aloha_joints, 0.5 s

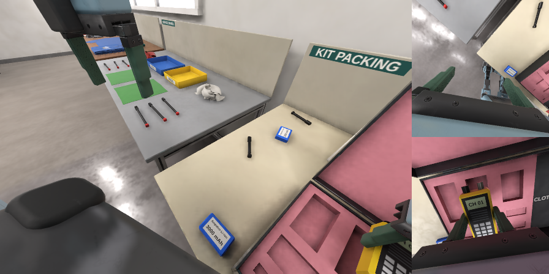R joints 6 136 36 137 122 -63 91, 352 -230 135, 0 -1 -100, -45 -89 1, 55. L joints 23 134 41 113 140 -93 45, 366 276 321, 0 0 -100, 0 -100 0, 110. Torso joints 340. Base. Head 25 44. Camera 210 35 424, 65 30 -70, 42 -91 0
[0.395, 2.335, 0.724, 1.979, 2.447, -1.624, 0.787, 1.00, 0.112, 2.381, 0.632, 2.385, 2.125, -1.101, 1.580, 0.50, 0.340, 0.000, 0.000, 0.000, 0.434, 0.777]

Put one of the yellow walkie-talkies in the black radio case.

[0.394, 2.333, 0.723, 1.980, 2.446, -1.624, 0.787, 1.00, -0.009, 2.339, 0.651, 2.412, 1.976, -1.077, 1.683, 0.41, 0.340, 0.000, 0.000, 0.000, 0.434, 0.777]
